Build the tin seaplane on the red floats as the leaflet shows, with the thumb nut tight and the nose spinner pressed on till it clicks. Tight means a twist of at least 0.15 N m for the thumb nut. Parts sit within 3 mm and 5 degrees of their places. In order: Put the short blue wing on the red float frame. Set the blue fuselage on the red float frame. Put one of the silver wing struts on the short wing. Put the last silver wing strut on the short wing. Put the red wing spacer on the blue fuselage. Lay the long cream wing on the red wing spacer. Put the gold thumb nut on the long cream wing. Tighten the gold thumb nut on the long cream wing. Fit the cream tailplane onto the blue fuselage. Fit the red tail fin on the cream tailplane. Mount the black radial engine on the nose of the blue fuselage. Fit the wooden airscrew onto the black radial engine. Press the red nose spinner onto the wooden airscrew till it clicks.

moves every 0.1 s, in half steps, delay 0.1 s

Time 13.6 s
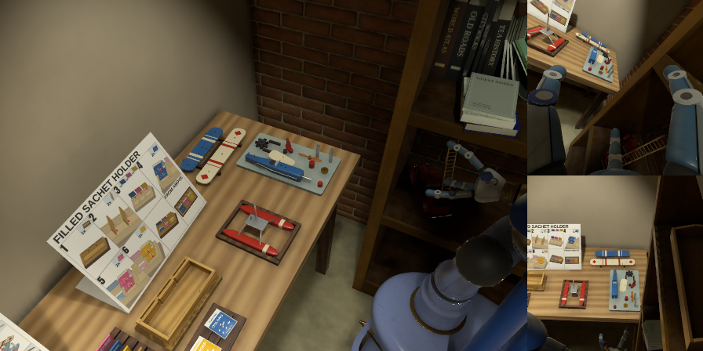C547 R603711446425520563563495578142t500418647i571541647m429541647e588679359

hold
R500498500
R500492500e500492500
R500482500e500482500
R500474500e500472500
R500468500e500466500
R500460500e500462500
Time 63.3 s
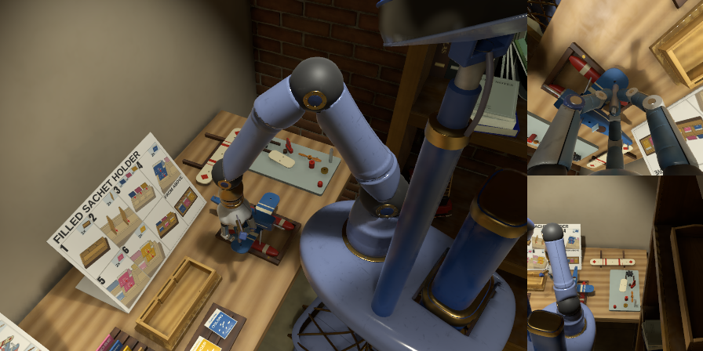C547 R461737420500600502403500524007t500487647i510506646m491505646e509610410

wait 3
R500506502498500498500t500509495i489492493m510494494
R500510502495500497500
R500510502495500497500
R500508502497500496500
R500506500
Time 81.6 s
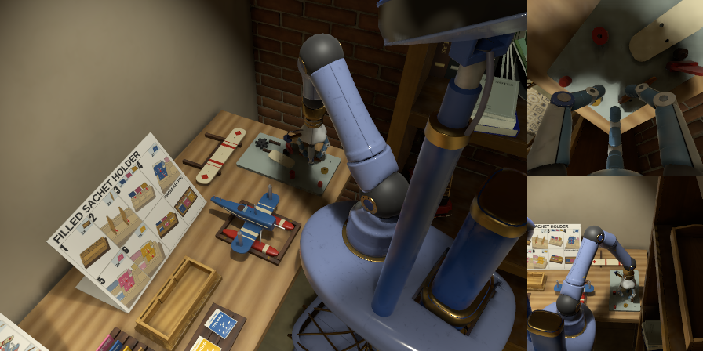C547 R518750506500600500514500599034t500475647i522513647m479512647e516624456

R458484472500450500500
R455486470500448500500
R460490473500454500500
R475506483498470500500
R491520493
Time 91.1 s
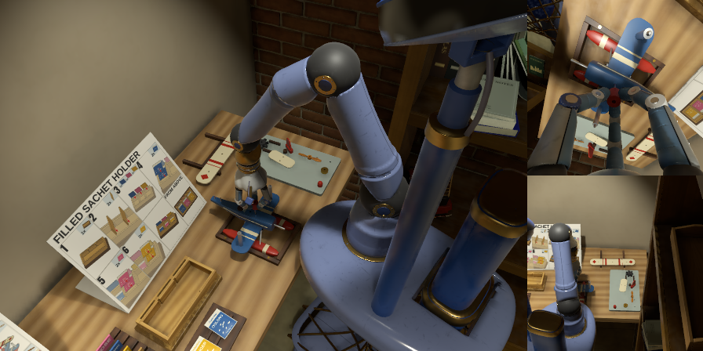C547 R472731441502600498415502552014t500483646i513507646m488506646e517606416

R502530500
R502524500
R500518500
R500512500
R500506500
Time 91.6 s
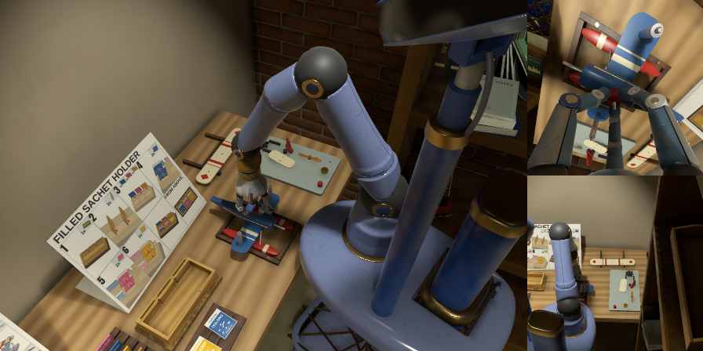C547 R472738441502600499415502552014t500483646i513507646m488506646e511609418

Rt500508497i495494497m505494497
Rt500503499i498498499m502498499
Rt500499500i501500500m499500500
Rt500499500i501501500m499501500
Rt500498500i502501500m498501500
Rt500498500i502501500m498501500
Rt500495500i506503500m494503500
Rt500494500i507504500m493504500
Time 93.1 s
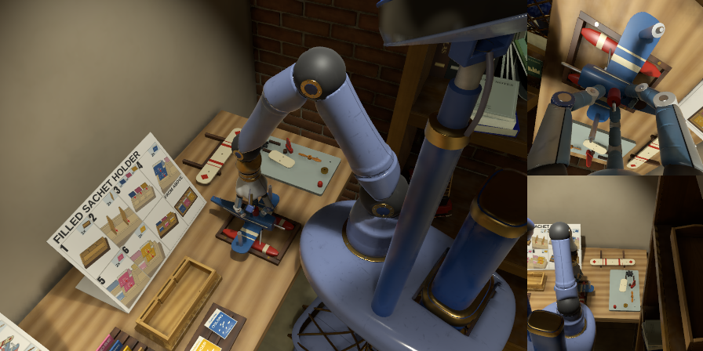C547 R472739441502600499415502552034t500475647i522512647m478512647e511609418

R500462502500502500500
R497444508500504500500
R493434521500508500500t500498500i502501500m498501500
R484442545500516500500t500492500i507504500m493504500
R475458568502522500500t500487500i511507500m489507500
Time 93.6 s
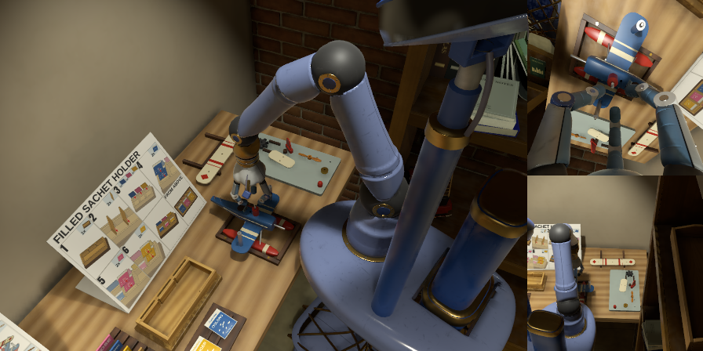C547 R470725445501600499417501556036t500474647i523513647m477513647e519605416

R466480590502528500500t500484500i514509500m486508500
R462494602502534500500t500483500i515509500m485509500e446530532
R461500608502536500500t500484500i515509500m485509500
R461500608502536500500
R461500610502538502500
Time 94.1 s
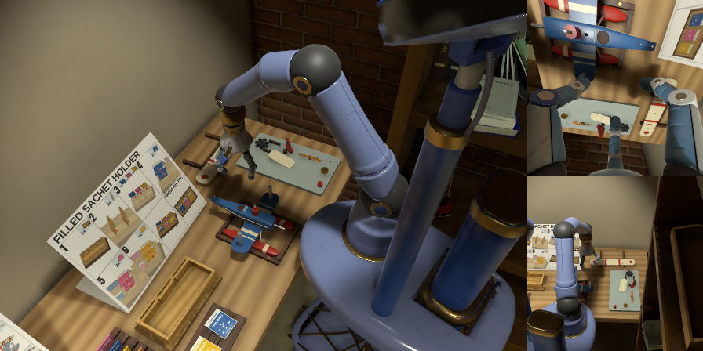C547 R460721474502600499441502580088t500448647i545526647m455526647e506614426

R461502610502538502500
R461502610502536502500
R461502610502536502500
R461502610502536502500
R462508604504534501500
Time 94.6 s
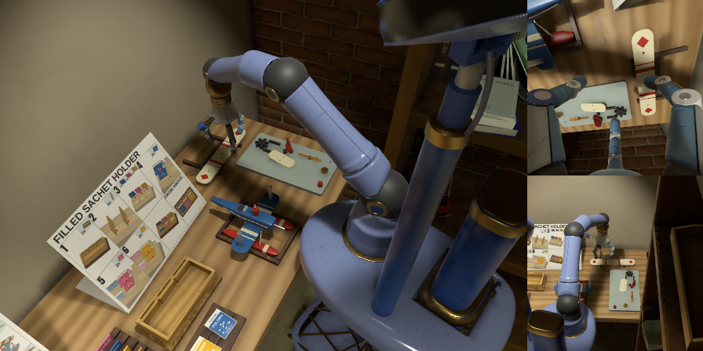C547 R450721502501600498469502595092t500446647i547527647m453527647e496627440

R466522590504530501500
R472540575503526504500
R481564551503518504500
R490586530502510502500
R494594513
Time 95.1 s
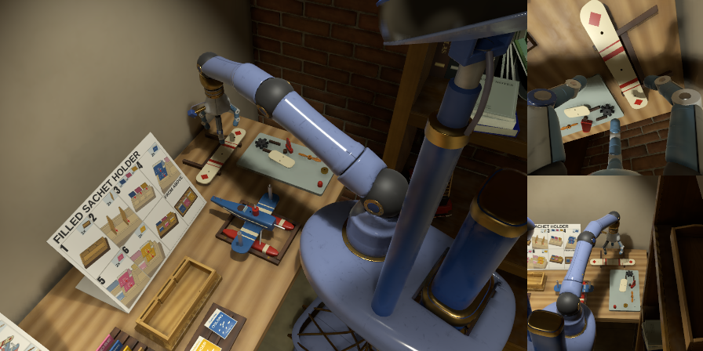C547 R443732522501600499492501600092t500446647i547527647m453527647e490652457

R497592505
R500570500
R500544500
R500520500
R500508500
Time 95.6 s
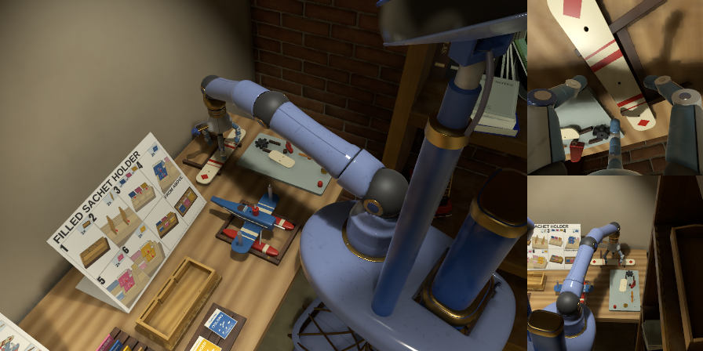C547 R442751523501600500493500600092t500446647i547527647m453527647e488664461

hold
hold
hold
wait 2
R502516498
R503532495498502502500
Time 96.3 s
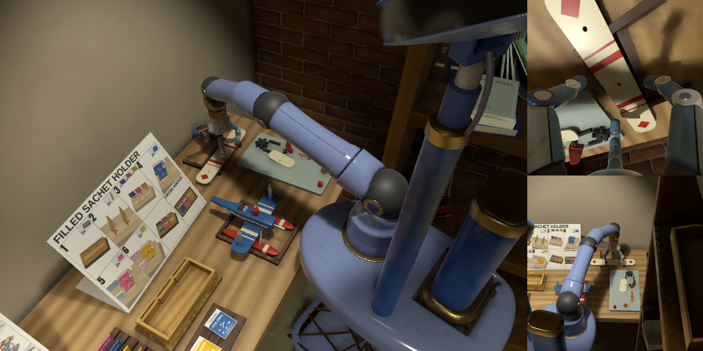C547 R442752523500600500493500600092t500446647i547527647m453527647e488664461

R501538496
R502534500
R500520500
hold
hold
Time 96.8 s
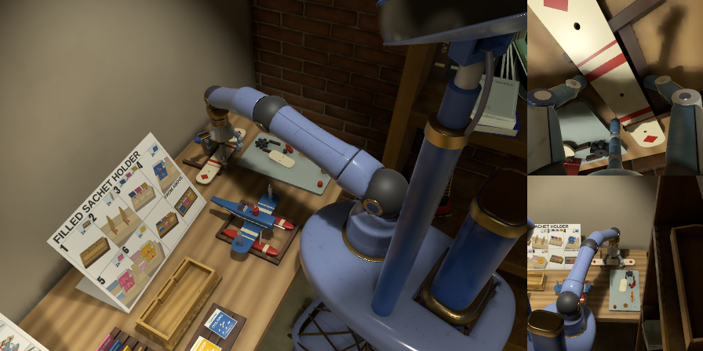C547 R442760522499600499494501600092t500446647i547527647m453527647e488668462

hold
R500500500t500505500i496497500m504497500
Rt500511500i491494500m509495500
Rt500511500i490494500m510494500
Rt500501500i499499500m501499500
Rt500503499i495497499m505497499
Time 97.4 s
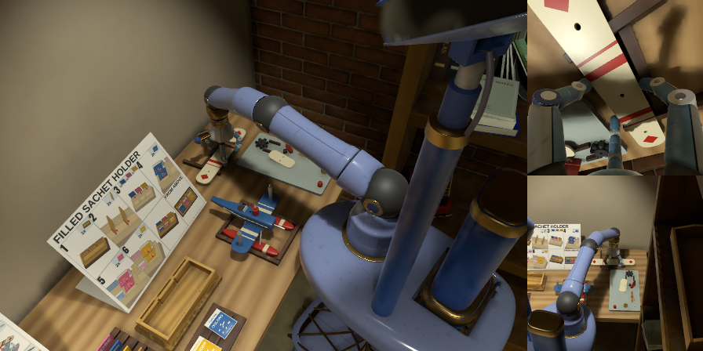C547 R442760522499600499494501600075t500455647i541523647m461522647e488668461

Rt500507498i490494498m509495498
Rt500509499i488493498m511494498
Rt500507499i488493498m509497499
Rt500509499i484491497m510498499
Ri484490497m509500499
Ri486491497
Rm509501498
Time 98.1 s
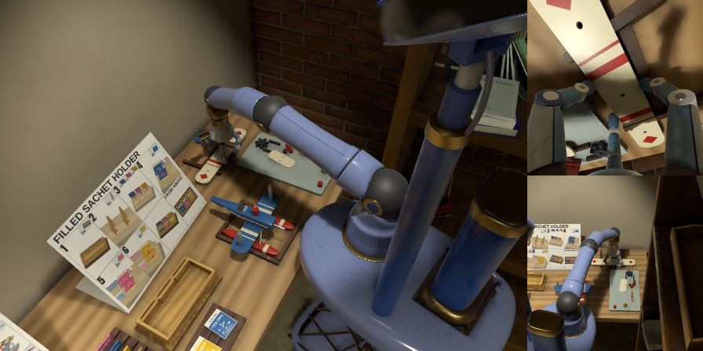C547 R442760522499600499494501600067t500460646i540524647m465517646e488668461

hold
R500488500
R500470500
R500444500t500505499i486490498m509502499
R500416500
R500394498
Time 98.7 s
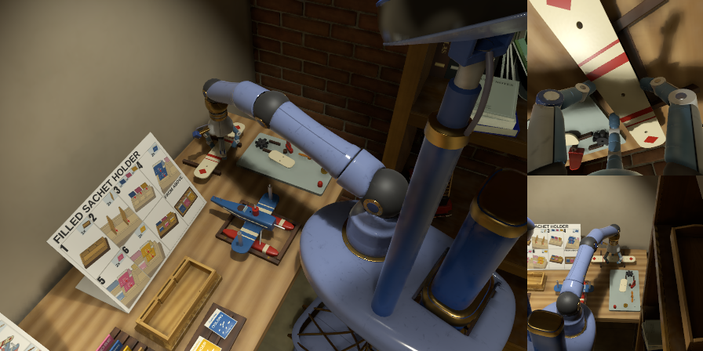C547 R442751522499600499494501600067t500461646i541523647m467518646e488663461

R502386498t500506498i484491497m508496498
R510400482e506440471
R520428455e505422449
R528456425500500498500
R539480402t500505499m508501499
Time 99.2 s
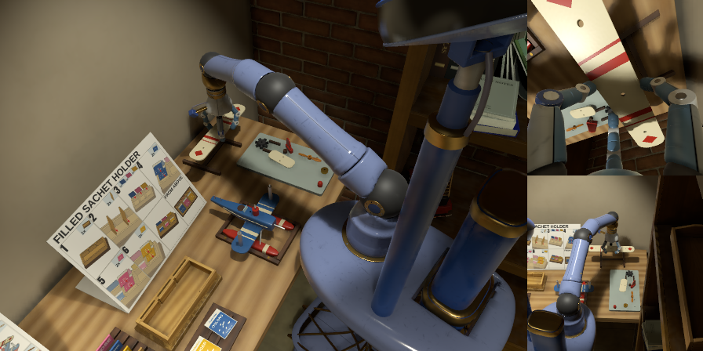C547 R446725512499600500494500600065t500462646i541524647m467515645e491639449

R543494391
R545498385
R547500384
R547500386
R545500387500502498500
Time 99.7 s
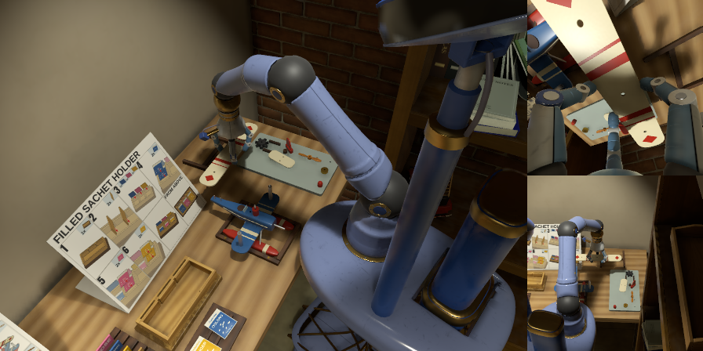C547 R457725485499600500494500600065t500462646i541524647m467516646e499621431

R545500387i485490497m508502498
R547498384
R545498387
R543500391
R541500399
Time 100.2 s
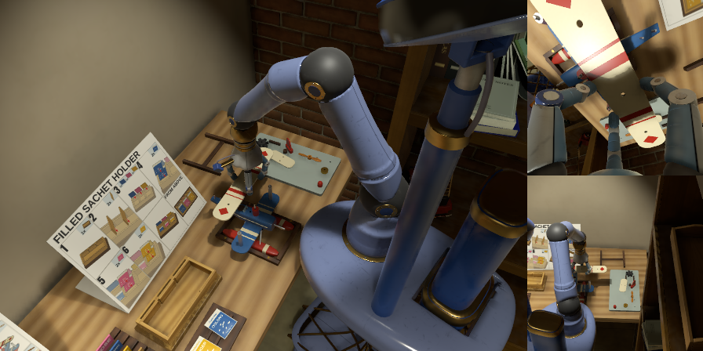C547 R469725453499600501495499600065t500462646i542523647m468516645e513608415

R530508425i485490497m508503499
R515520462
R504520487
R501510496
hold
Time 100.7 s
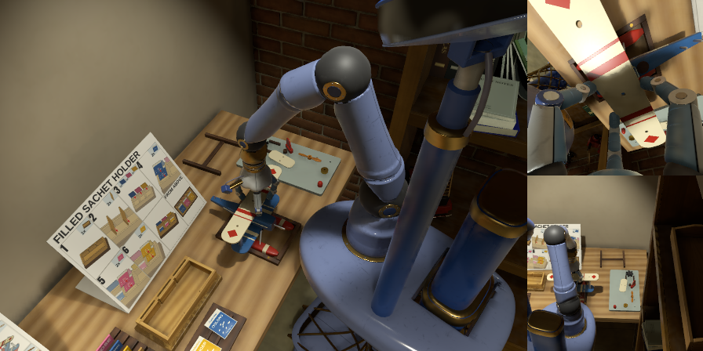C547 R475728440500600500495500600065t500462646i542523647m468517645e520604410

hold
hold
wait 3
R504504499498502502500
R506510501499504504500
R504510501i483492497m506498499
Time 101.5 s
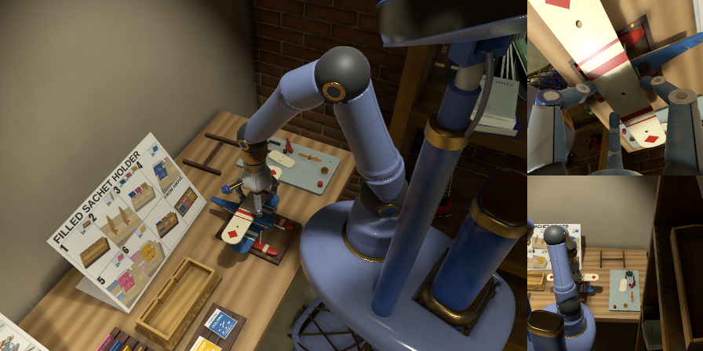C547 R475729439499600499496501600065t500462646i542523647m468517645e520605410

R502506500
R500504500
R500506500
R500506500i486490497m508501499
R500506500
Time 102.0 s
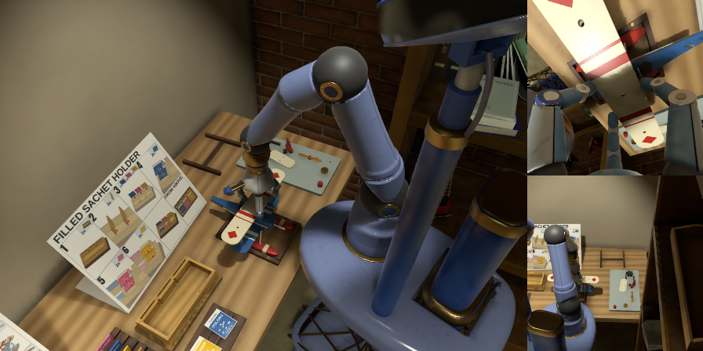C547 R475731440498600499497501600065t500462646i541524647m467515645e518605411

hold
hold
hold
Ri486490497m509502498
hold
hold
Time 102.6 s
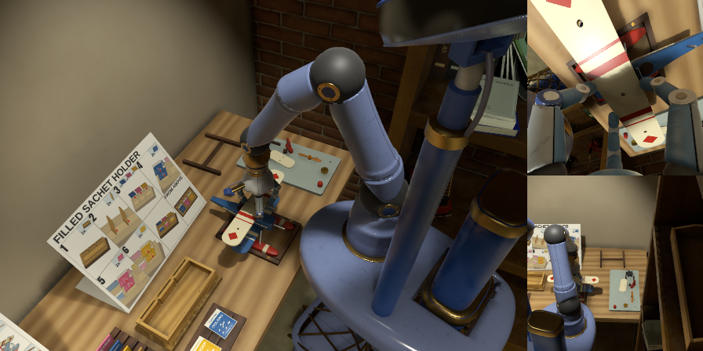C547 R475732440498600499497501600065t500462646i542523647m468516645e518605411

hold
R500502500500498500500
R500504500500494498500
R500506500
R500504500
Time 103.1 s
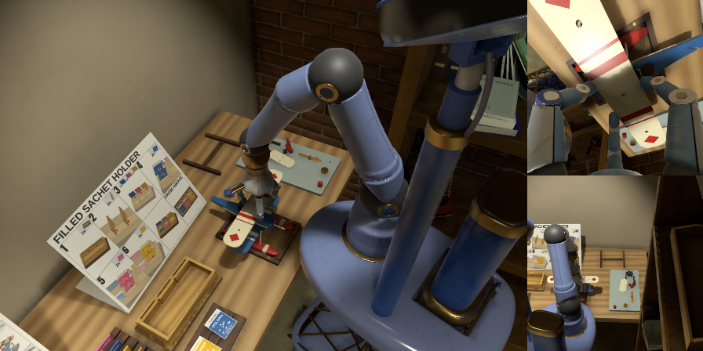C547 R475733440499600499494501600065t500462646i542523647m468516645e517606411

R502504500
R502506500
R500506500
R500506500
R500506500
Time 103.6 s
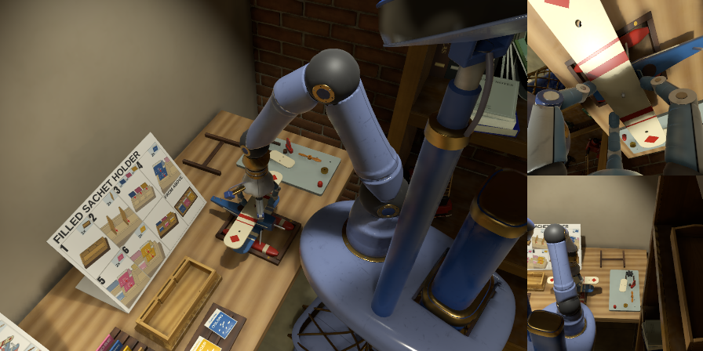C547 R475734440499600499494501600065t500462646i542523646m468516645e516606411

R500508500
Rm507502499
Rt500506499i488495498m506496499
Rt500504500i493498500m503498500
Rt500502501i495499501m501500501
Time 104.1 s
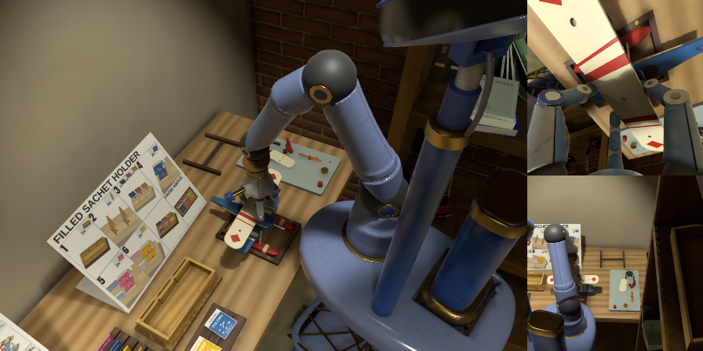C547 R476736440499600499494501600053t500465645i532517645m471515645e514607412

Rt500500501i498500500m499502501
Rt500499500i499500500m499503501
Ri499500500m499503501
Rt500499500i499500500m499503500
Ri500501500m499502500
Rt500499500m499502500
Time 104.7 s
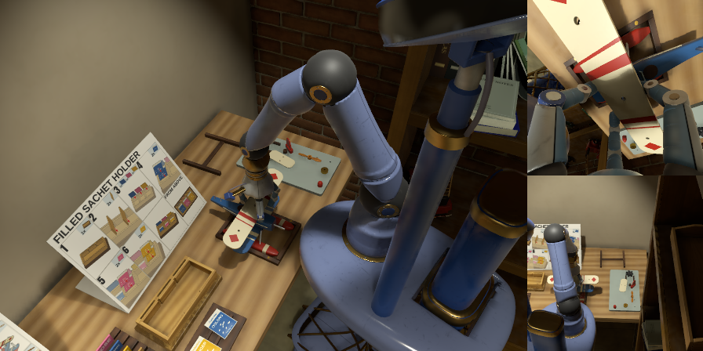C547 R475735440499600499494501600057t500464646i532519646m469517646e514607412

hold
hold
R500498500500502500500
R500498500500504500500
Rm500501500
hold
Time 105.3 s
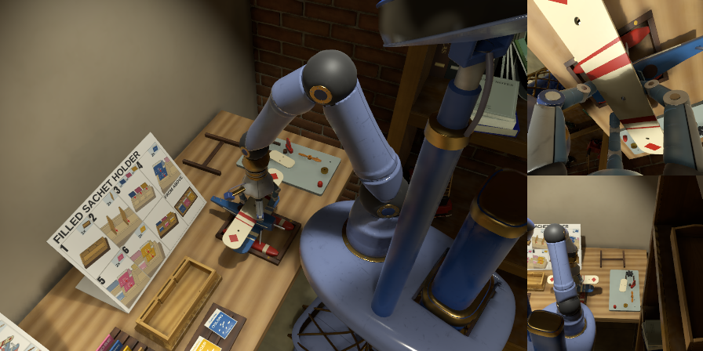C547 R475735440499600499496501600059t500463646i533519646m467518646e514607411

hold
Ri500499500
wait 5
R500500500500498502500
hold
R500498500500498500500t500499500i500501500m500501500
Rt500498500i501501500m498502500
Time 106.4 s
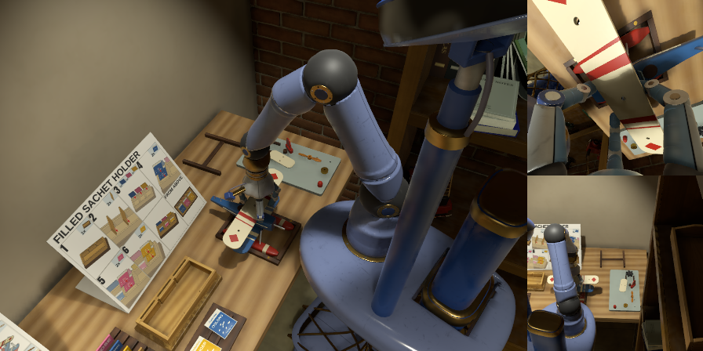C547 R475735440499600499495501600060t500462646i534519646m467519646e515607412

Rt500494500i504503500m495503500
Rt500493500i506503500m494504500
Rt500494500
hold
Rt500498500i502501500m498501500
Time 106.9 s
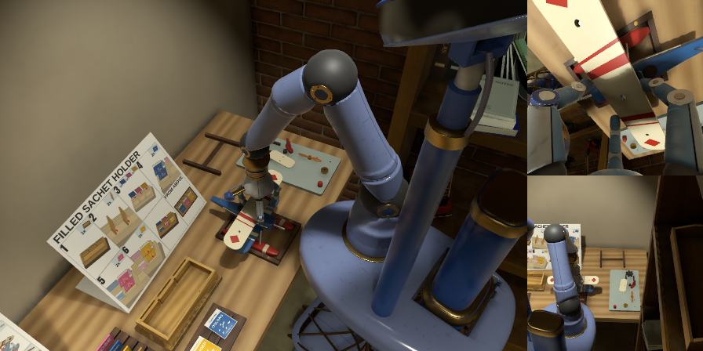C547 R475735440499600499494501600074t500455646i539522647m461522646e515607412

Rt500493500i506504500m493504500
Ri506504500
hold
hold
hold
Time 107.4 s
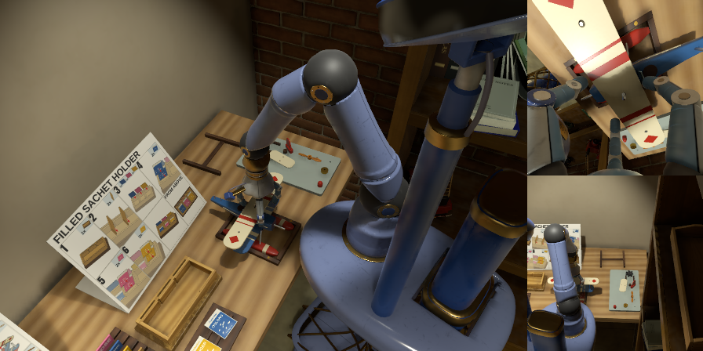C547 R475735440499600499494501600088t500448646i545526647m455526646e515607411

hold
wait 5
R498502502500504500500
R496504503t500503500i498498500m503498500
R498502502500504500500t500505500i496497500m505497500
Rt500505500i496497500
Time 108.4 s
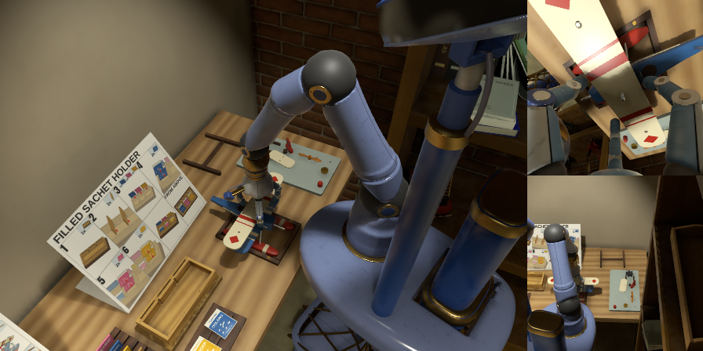C547 R475736440499600499496501600086t500449646i545526647m456526646e514607412

Rt500505500i496498500m504497500
R500500500t500505500i496498500m504497500
Rt500500501i499500500m501500500
Rt500503500i495497500m504498500
Ri494496500m505498500
Rt500505499i493496499m506497499
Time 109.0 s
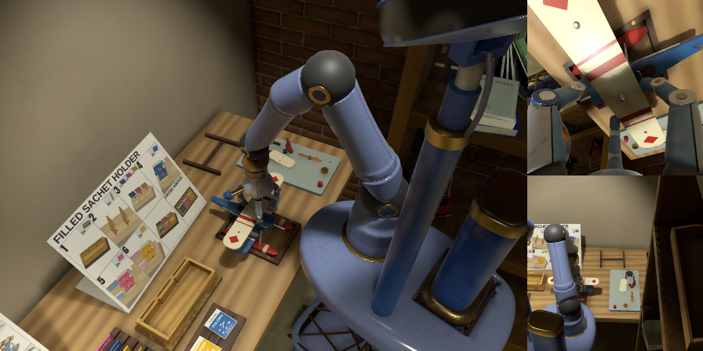C547 R475736440499600499497501600076t500455647i541524647m461522646e514607412

Rt500505499i492495499
Ri493496499m505498500
Rm505499500
hold
Rt500503500
hold
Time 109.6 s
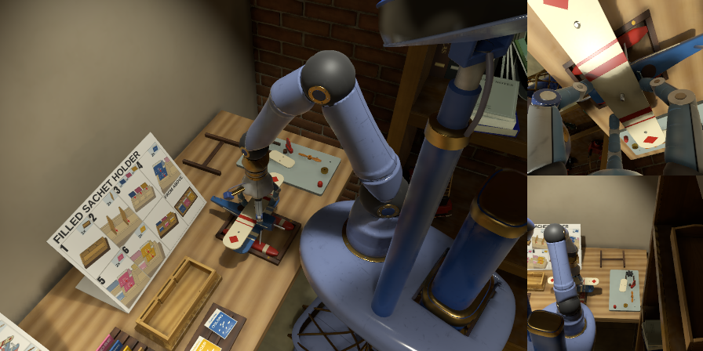C547 R475736440499600499497501600071t500457646i540523647m464519646e514607412

hold
hold
hold
hold
Ri493495499m504501500
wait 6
Ri493496499m504501499
Rt500502500
Rm503499499
Rt500503499
hold
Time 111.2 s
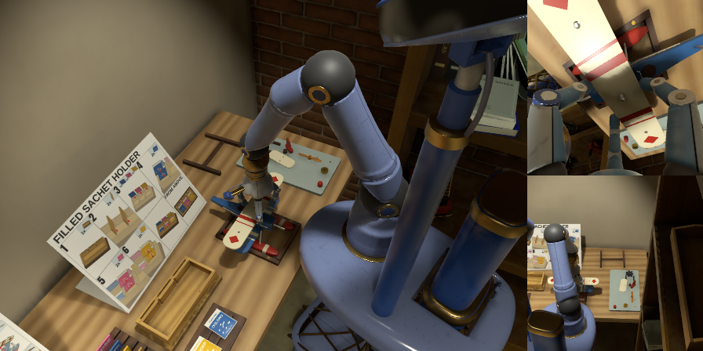C547 R475736440499600499497501600071t500457647i541523647m464520646e514607412

Rt500501500i495497499m501501500
Rt500495501i500500499m496504501
Rt500492501i503502500m493506501
Rt500493500i504502500m493506500
hold
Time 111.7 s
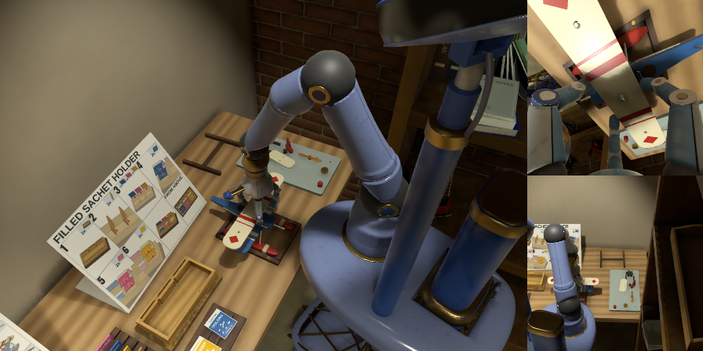C547 R475736440499600499497501600080t500451647i542524646m459523647e514607412

Ri501501500
hold
hold
hold
R500480500
R499462504500500498500t500503500i498498500m503499500
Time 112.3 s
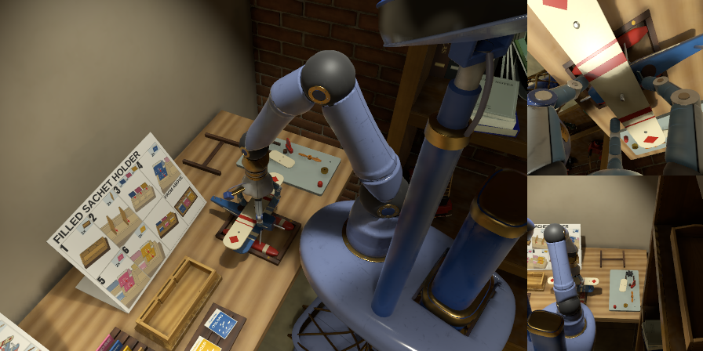C547 R475734440499600499497501600086t500449647i544526646m456526646e515606411

R497454525497500492500t500508500i493495500m507496500
R491456552492500483500t500512500i490494500m511494500
R486474585486500472500t500512500i489494500m510494500
R481494610481500464500t500503500i496498500m504498500e392566553
R481510614481500462500t500506498i492495498m508495498
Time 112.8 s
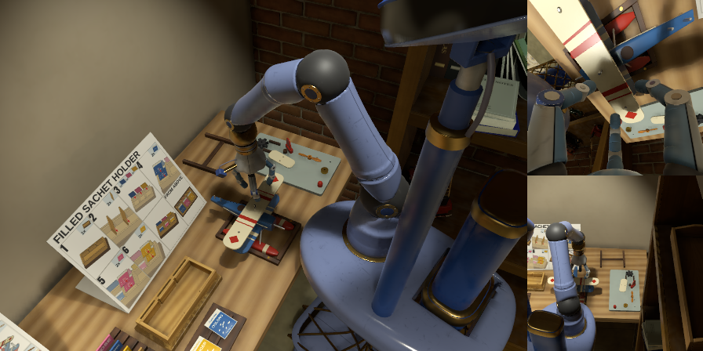C547 R473725454514599491498509600061t500462647i534519647m466520647e511609415

R484522605483498466500t500502500i498499500m503498500
R489546580486498474500t500503500i497498500m503498500
R493572553492500483500t500500501i501501501m499501501
R496588527497500492500
R499594508
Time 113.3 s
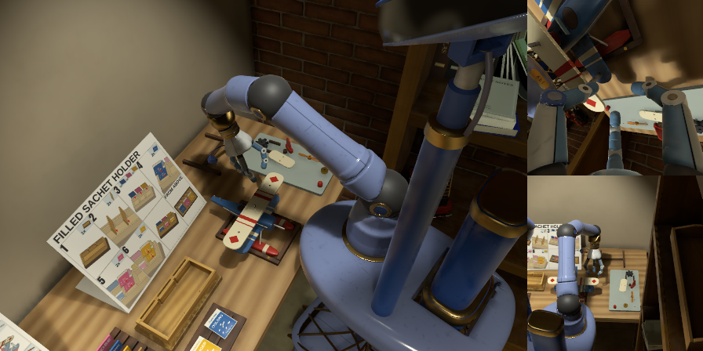C547 R470740476539590479501523597055t500464647i531518646m469518646e485637435

R502576500
R502550498
R505530495
R509518495
R511512494
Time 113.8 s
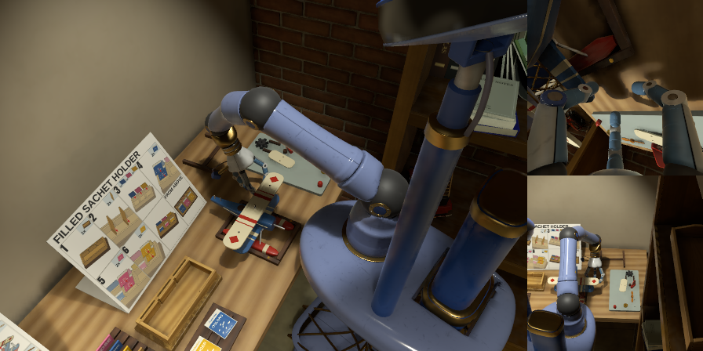C547 R471753475538590479501522597055t500464647i531518647m469518647e482644437

R509506495
R506502497
R502500500
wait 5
R504500497
R508500497
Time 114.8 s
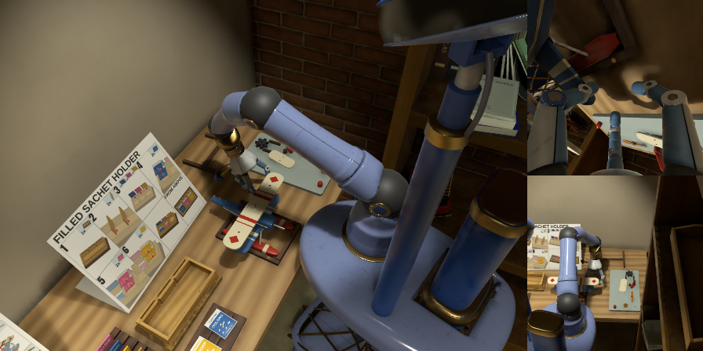C547 R473754475538590479501522597055t500464647i531518647m469518647e482643437

R508500497
R506498497
hold
hold
hold
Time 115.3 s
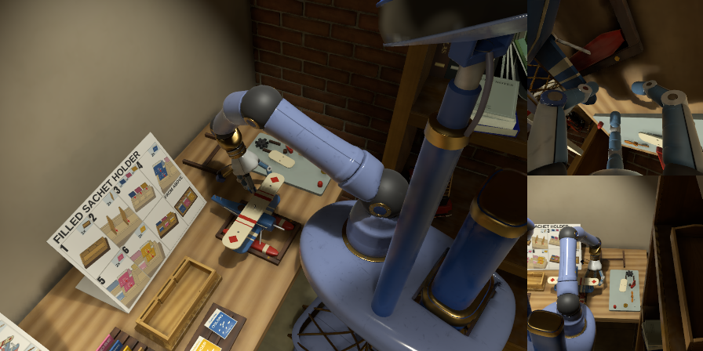C547 R474754474538590479501522597055t500465647i531518647m469518647e483642437

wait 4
R487492506
R478484513
R483472510
R494458503
R495436495500498502500
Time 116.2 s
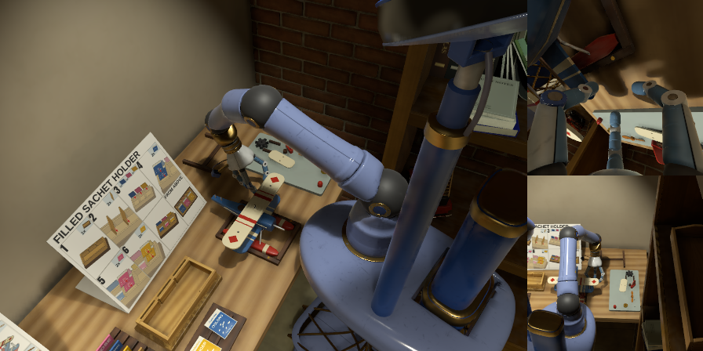C547 R471749476538590479501522598055t500464647i531518647m469518647e483642437

R490422487499494506500t500501500i499499500m501499500
R478426473500486514500
R466440458503478524500
R452460442504468532500
R442480429507460537500
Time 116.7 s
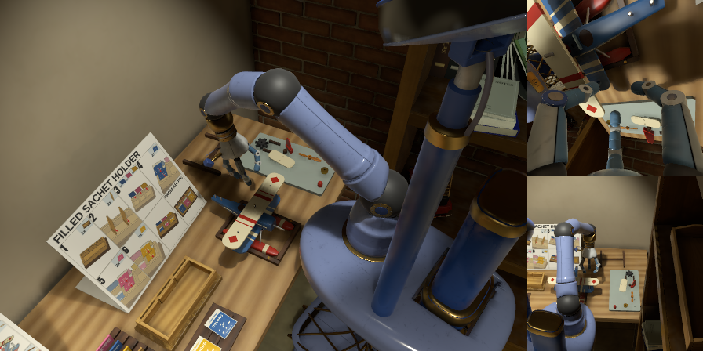C547 R464731468527595486484519597053t500465647i530517647m470517646e491627429

R437500426511456537500e533456447
R442516431513458535500e522472455
R461544453509474523500
R483568478504488512500
R493564493
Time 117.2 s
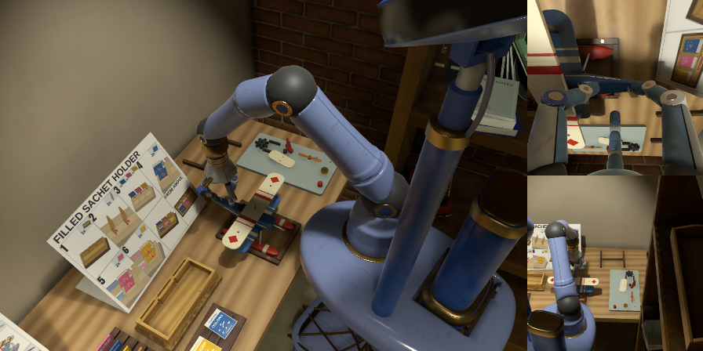C547 R450737452502600500450501587053t500465647i530517647m470517646e498618418

R500546498500498502500
R502522502500500502500
hold
R500500500
hold
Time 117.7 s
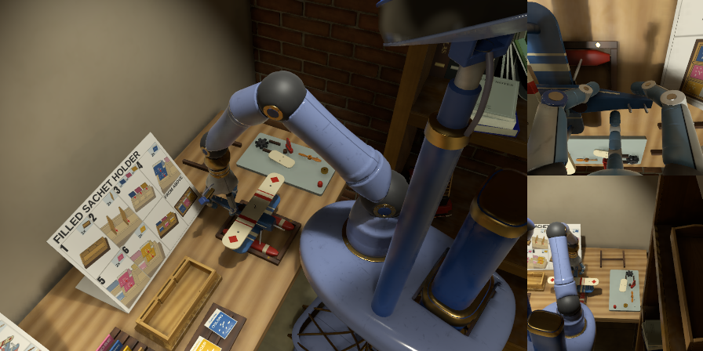C547 R449745452500600500449500586053t500465647i530517647m470517646e493622420

R500500500t500503500i498499500m502499500
Rt500509500i493496500m507496500
Rt500512500i490494500m510494500
Rt500512500i490494500m510494500
Rt500512500i489494500m502499500
Rt500502498i498499499m504498498
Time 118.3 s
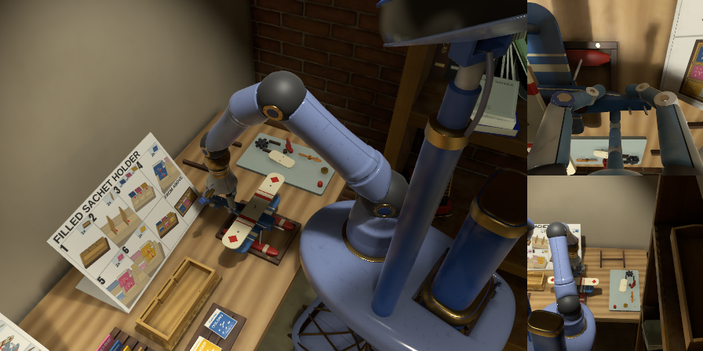C547 R449745452500600500449500586035t500475647i521512647m476514647e493622420

Rt500502497i500500498m506496497
hold
Rt500502499
hold
hold
R500500498500496500500
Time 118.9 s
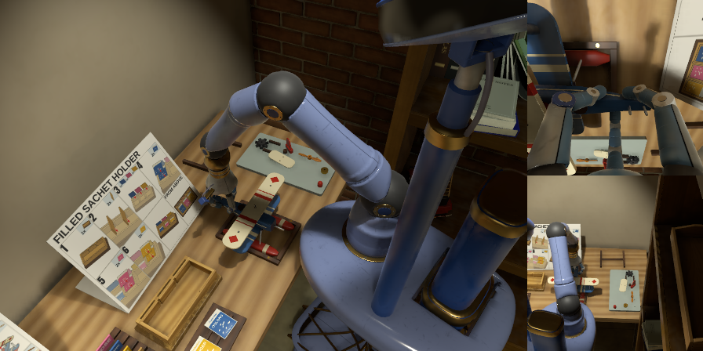C547 R449745452500600500450500586032t500477646i518510645m476514647e493622420

R499500496500494500500
R499498496500494500500
R499498496
R500500498500496500500
hold
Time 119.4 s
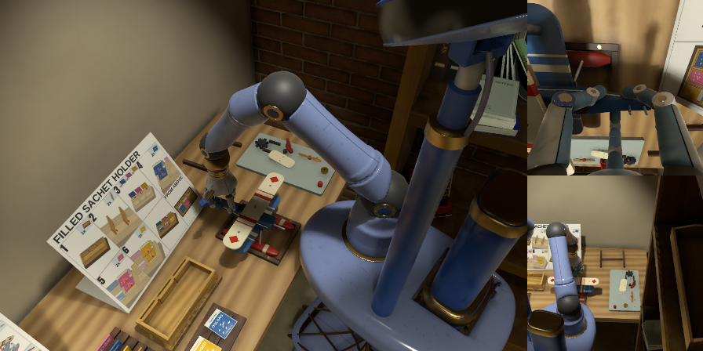C547 R449745451500600500446500584032t500477646i518510645m476514647e493622419

hold
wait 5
R500498502500502500500
hold
hold
hold
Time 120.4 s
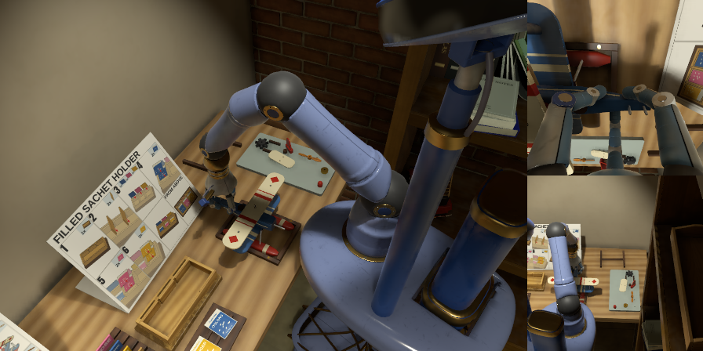C547 R449745451500600500447500585032t500476646i518510645m476513647e493622419

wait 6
Rt500501499i501501500m504498498
Rt500497500i505503501m500500499
Rt500492500i510506502m496503500
Rt500491500i510506501m495504500
Rt500492500i507504501m495503500
Rt500496500
Rt500499500
